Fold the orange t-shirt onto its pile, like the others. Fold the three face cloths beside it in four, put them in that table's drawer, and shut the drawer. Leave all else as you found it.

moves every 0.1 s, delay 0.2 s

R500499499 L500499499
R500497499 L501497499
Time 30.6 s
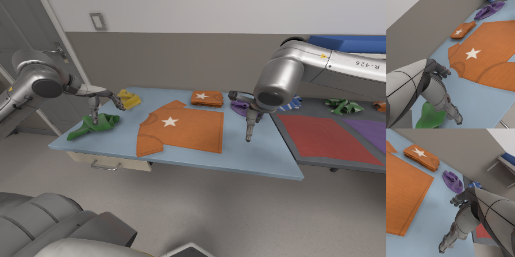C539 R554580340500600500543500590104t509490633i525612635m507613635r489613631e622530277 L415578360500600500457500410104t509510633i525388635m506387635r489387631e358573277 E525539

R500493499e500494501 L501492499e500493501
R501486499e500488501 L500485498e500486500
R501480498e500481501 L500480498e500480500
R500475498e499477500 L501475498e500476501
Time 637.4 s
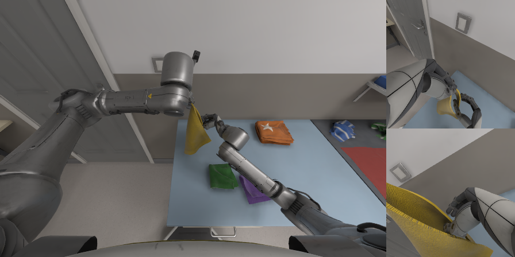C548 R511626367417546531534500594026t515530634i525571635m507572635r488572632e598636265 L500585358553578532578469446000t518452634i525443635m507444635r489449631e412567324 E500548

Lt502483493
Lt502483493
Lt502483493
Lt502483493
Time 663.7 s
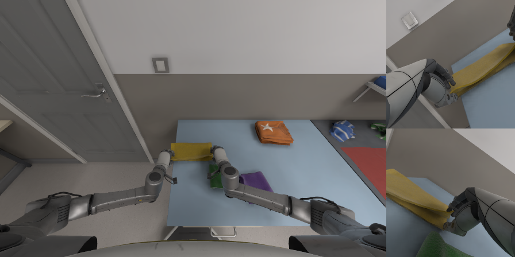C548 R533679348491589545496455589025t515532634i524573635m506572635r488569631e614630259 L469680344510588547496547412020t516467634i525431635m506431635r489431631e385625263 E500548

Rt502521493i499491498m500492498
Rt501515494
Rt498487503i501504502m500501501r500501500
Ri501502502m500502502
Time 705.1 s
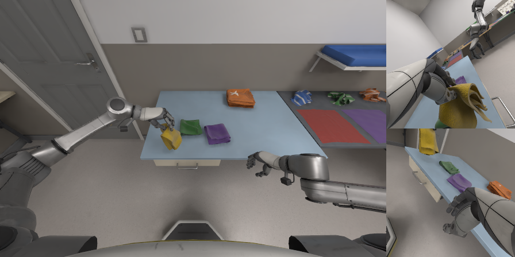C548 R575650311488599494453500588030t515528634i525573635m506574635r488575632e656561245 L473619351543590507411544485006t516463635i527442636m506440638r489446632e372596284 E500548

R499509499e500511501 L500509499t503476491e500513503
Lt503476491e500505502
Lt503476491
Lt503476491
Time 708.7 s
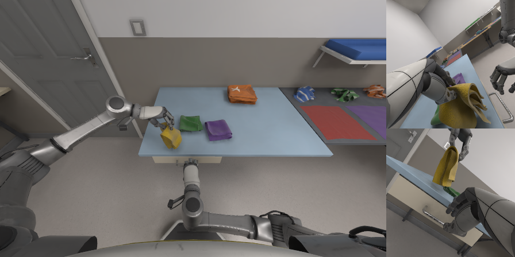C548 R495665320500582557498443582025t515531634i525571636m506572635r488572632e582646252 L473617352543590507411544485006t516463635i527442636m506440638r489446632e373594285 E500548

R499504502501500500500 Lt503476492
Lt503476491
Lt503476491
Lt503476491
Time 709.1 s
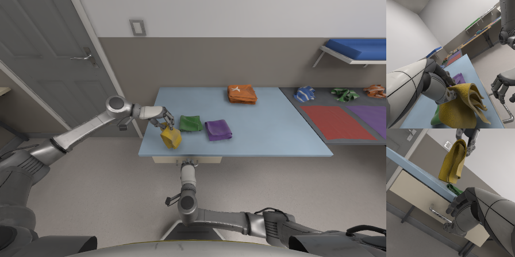C548 R493670323500581559500441581025t515531634i525571636m506572635r488572632e579646255 L473617351543590507411544485006t516463635i527442636m506440638r489446632e372594285 E500548

Lt503476491
R502499499 Lt503476491
R503499500 Lt503476491
Lt503476491
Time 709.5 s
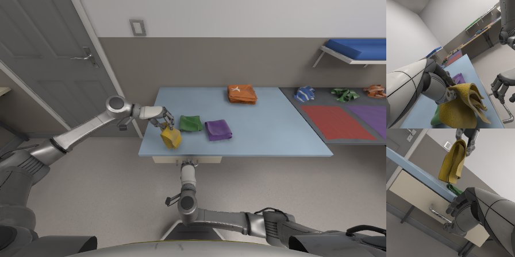C548 R493670323500581559500441581025t515531634i525571636m506572635r488572632e579646255 L473617352543590507411544485006t516463635i527442636m506440638r489446632e373594285 E500548

Lt503476491
Lt503476491
Lt503476492
R500500499 Lt503476492
R500501500 Lt503476491
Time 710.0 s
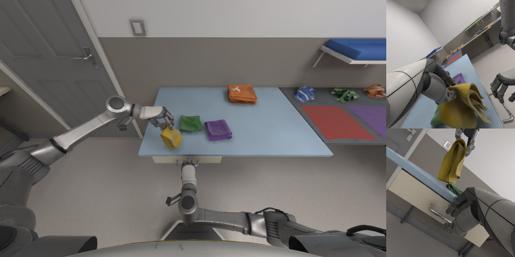C548 R494670323500581559500441581025t515531634i525571636m506572635r488572632e579646255 L473617352543590507411544485006t516463635i527442636m506440638r489446632e373594285 E500548

R501503502 Lt503476491
R501504503 Lt503476491
R501504503 Lt503476491
R500503503 Lt503476491
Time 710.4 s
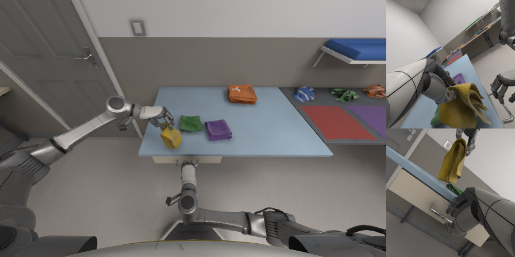C548 R494672324500581559500441581025t515531634i525571636m506572635r488572632e579646255 L473617352543590507411544485006t516463635i527442636m506440638r489446632e373594285 E500548

R500504503 Lt503476491
R500504502 Lt503476491
R501504502 Lt503476491
R501504503 Lt503476492
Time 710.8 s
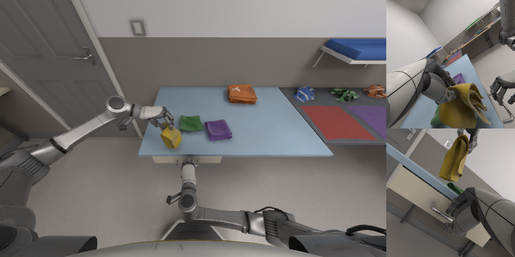C548 R493674326500581559500441581025t515531634i525571636m506572635r488572632e579645255 L473617352543590507411544485006t516463635i527442636m506440638r489446632e373594285 E500548

R501504503 Lt503476492
R500504502 Lt503476491
R500503502500500501500 Lt503476491
R500502502 Lt503476491
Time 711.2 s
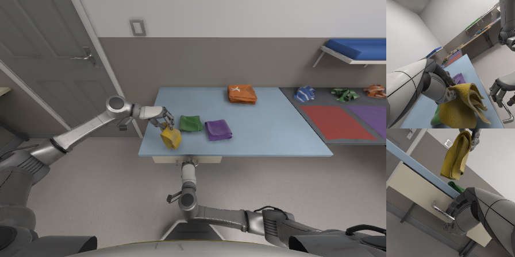C548 R493675327500581559500441581025t515531634i525571636m506572635r488572632e578645256 L473617351543590507411544485006t516463635i527442636m506440638r489446632e372594285 E500548

Lt503476491
Lt503476491
R501500499 Lt503476491
Lt503476491
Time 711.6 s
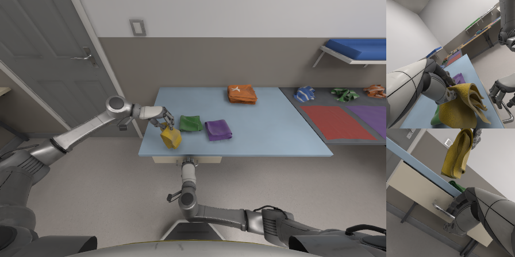C548 R493677328500581559500441581025t515531634i525571636m506572635r488572632e578645256 L473617351543590507411544485006t516463635i527442636m506440638r489446632e372594285 E500548

Lt503476491
Lt503476492
Rt500503500i500495499m500497500r500496500 Lt503476492
Rt501504500i500493499m500495500r500495500 Lt503476491
Ri500494500r500494500 Lt503476491
Rt501504500i500496500m500495500r500494500 Lt503476491
Rt501503500i500501500m500495500r500499500 Lt503476491
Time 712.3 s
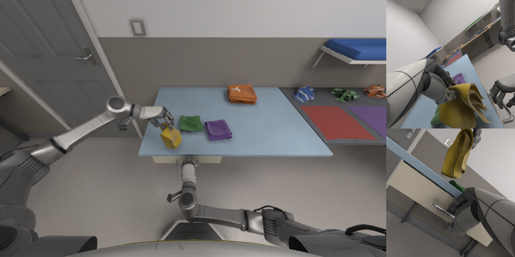C548 R493677328500581559500441581016t516534634i525565635m506568635r488568632e578645256 L473617351543590507411544485006t516463635i527442636m506440638r489446632e372594285 E500548

Rt501503500m500495500r500500499 Lt503476491
Rt501503500m500495500 Lt503476491
Rt501504500m501500500 Lt503476491
Lt503476491
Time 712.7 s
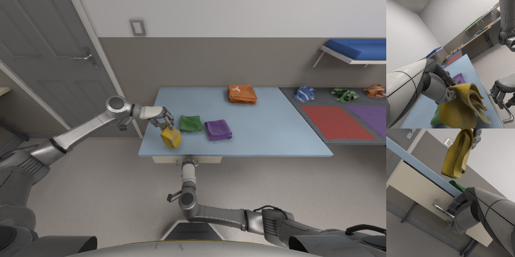C548 R493677328500581559500441581011t516538634i525566635m506563636r488567632e578645256 L473617351543590507411544485006t516463635i527442636m506440638r489446632e372594285 E500548

Rt501503500m500501499 Lt503476491
Rt500503500 Lt503476492
Rt500503500 Lt503476492
Rt500503500 Lt503476491
Rt500503500 Lt503476491
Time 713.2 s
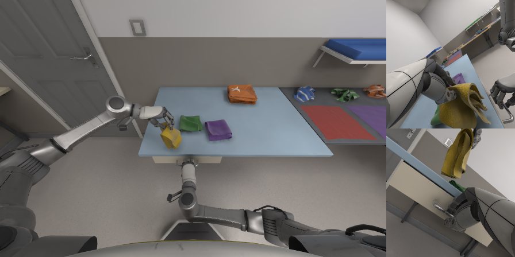C548 R493677328500581559500441581007t517542634i525566635m506564635r488568631e578645256 L473617351543590507411544485006t516463635i527442636m506440638r489446632e372594285 E500548

Rt500500501 Lt503476491
Rt500508497i499494499m500497499r500498499 Lt503476491
Rt502521490i498487495m500493497r500497499 Lt503476491
Rt504533481i497480492m500489495r500495498 Lt503476491
Rt504532481i497480491m499489495r500494498 Lt503476491
Rt503530482 L501498498t503476491
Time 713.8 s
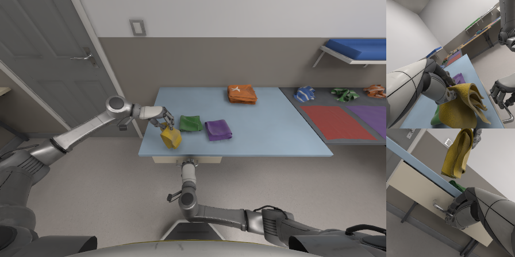C548 R493677328500581559500441581000t518549633i524563635m506563635r488567631e578645256 L473617351543590507411544485006t516463635i527442636m506440638r489446632e372594284 E500548

Rt503529483 Lt503476492
Rt503529483 Lt503476492
Rt503529483i499481492r501495498 Lt503476491
Rt502529483 Lt503476491
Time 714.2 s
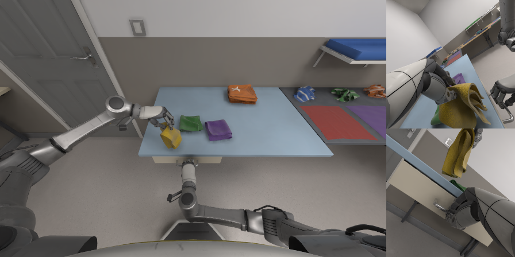C548 R493677328500581559500441581000t519551631i523562634m506560634r489565630e578645256 L473617351543590507411544485006t516463635i527442636m506440638r489446632e372594284 E500548

Rt502529483 Lt503476491
Rt502529483 Lt503476491
Rt502529483 Lt503476491
Rt502529483 Lt503476491
Rt502529483 Lt503476491
Rt502529483 Lt503476491
Rt502529483 Lt503476492
Rt502529483 Lt503476492
Rt502529483 Lt503476491
R500496497t504530482m500491496r500496499 Lt503476491
R500496496t504530482 Lt503476491
R500496494t504530482 Lt503476491
R500496492t504530482 Lt503476491
R500496489t504530482 Lt503476491
R500495486t503530482 Lt503476491
R500495484t503530482i497479491 Lt503476491
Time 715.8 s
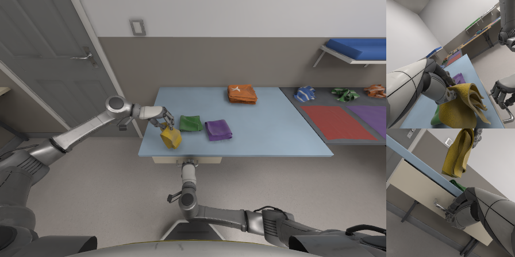C548 R493678327500581558500442581000t519552631i524563635m506560634r489566631e578645255 L473617351543590507411544485006t516463635i527442636m506440638r489446632e372594284 E500548

R500495482t503530482 Lt503476492
R500495481t503530482 Lt503476492
R500495479t503530482 Lt503476491
R500495477t503530482 Lt503476491
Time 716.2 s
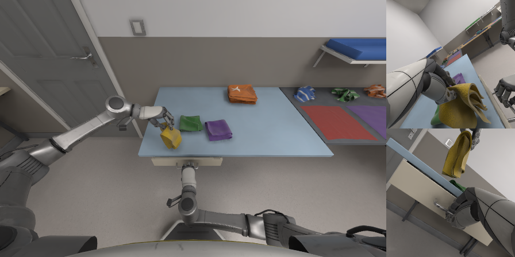C548 R493678322500581558500442581000t519552631i523563635m506560635r489566631e579646252 L473617351543590507411544485006t516463635i527442636m506440638r489446632e372594284 E500548

R501495476t503530482 Lt503476491
R501495475t503530482m500490495 Lt503476491
R500495475t503530482 Lt503476491
R500495476t504530482 Lt503476491
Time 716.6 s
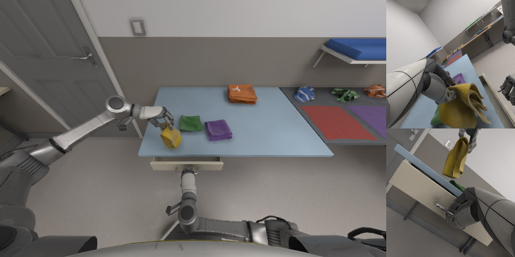C548 R493678315500581558500442581000t519552631i523563635m506560635r489566631e579647248 L473617351543590507411544485006t516463635i527442636m506440638r489446632e372594284 E500548

R501495475t503530482 Lt503476491
R501496475t504530482 Lt503476491
R501495475t504530482 Lt503476492
R501495476t503530482 Lt503476492
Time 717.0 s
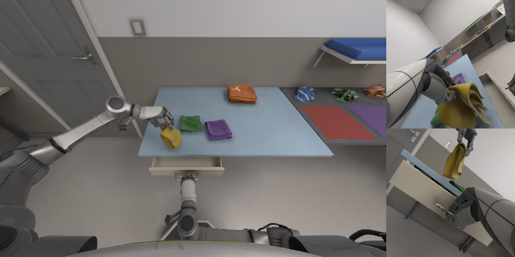C548 R493678306500581558500442581000t519553631i523563635m506560635r489567631e580648241 L473617351543590507411544485006t516463635i527442636m506440638r489446632e372594284 E500548

R501495475t504530482 Lt503476491
R501495475t504530482 Lt503476491
R501495475t504530481 Lt503476491
R501495476t504530481 Lt503476491
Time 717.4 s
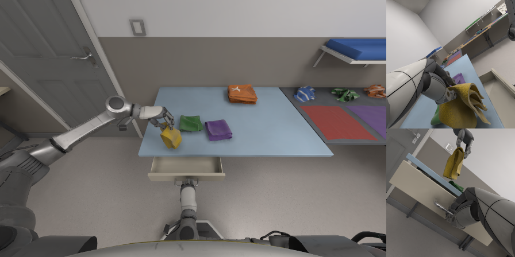C548 R493678298500581558500442581000t519553631i523563635m506560635r489567631e580648236 L473617351543590507411544485006t516463635i527442636m506440638r489446632e372594284 E500548

R501495477t504530481 Lt503476491
R501495478t504530482 Lt503476491
R501495480t504530482 Lt503476491
R501495483t504530481 Lt503476491
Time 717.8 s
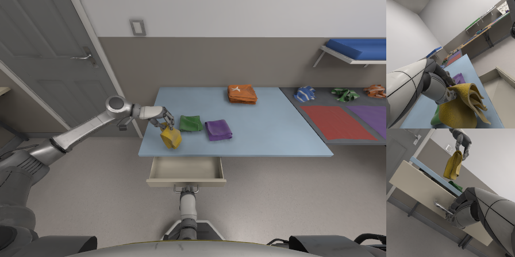C548 R493678291500581558500442581000t519553631i523563635m506560635r489567631e581648231 L473617351543590507411544485006t516463635i527442636m506440638r489446632e373594284 E500548

R501495485t504530481 Lt503476492
R501495487t504530481 Lt503476492
Rt504530481 Lt503476491
Rt504530481 Lt503476491
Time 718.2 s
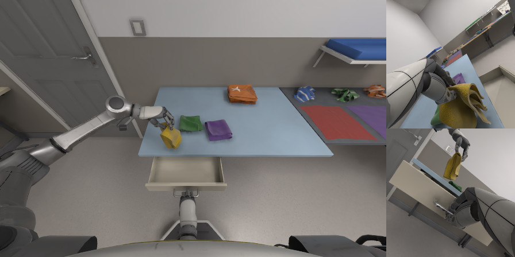C548 R493678287500581558500442581000t519553631i523563635m506560635r489567631e581648228 L473617351543590507412544485006t516463635i527442636m506440638r489446632e373594284 E500548

Rt504530481 Lt503476491
Rt504530481 Lt503476491
Rt504530481 Lt503476491
Rt504530481 Lt503476491
R501495494t504530481 Lt503476491
R501495491t504530481 Lt503476491
R501495489t504530481 Lt503476492
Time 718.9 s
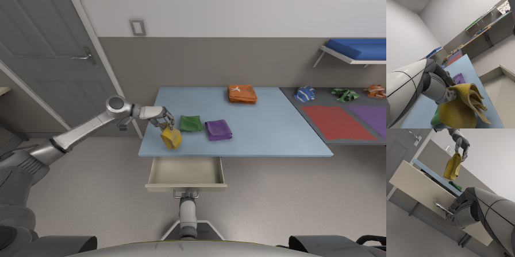C548 R493678287500581558500442581000t519553631i523563635m506560635r489567631e581648228 L473617351543590507411544485006t516463635i527442636m506440638r489446632e373594284 E500548

R501495488t504530481 Lt503476492
R501495488t504530481 Lt503476491
R501495488t504530481 Lt503476491
R501495489t504530481 Lt503476491
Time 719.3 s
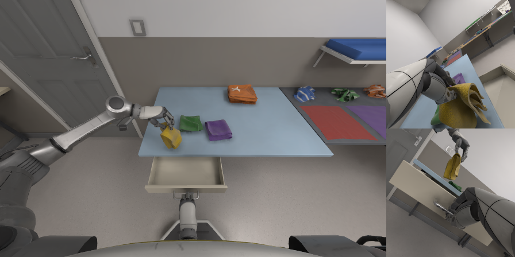C548 R493678285500581558500442581000t519553631i523563635m506560635r489567631e581648227 L473617351543590507411544485006t516463635i527442636m506440638r489446632e373594284 E500548

R501495489t504530481 Lt503476491
R501495488t504530481 Lt503476491
R501495488t504530481 Lt503476491
R501495488t504530481 Lt503476491
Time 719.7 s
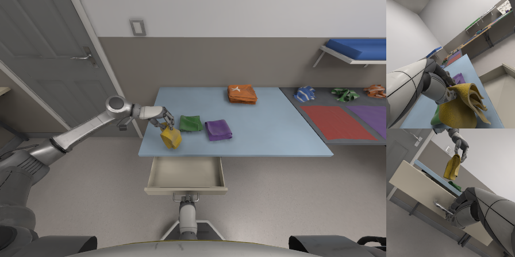C548 R493678282500581558500442581000t519553631i523563635m506560635r489567631e581648224 L473617351543590507411544485006t516463635i527442636m506440638r489446632e373594284 E500548

R501495488t504530481 Lt503476491
R501495488t504530481 Lt503476492
R501495489t504530481 Lt503476492
R501495489t504530481 Lt503476491
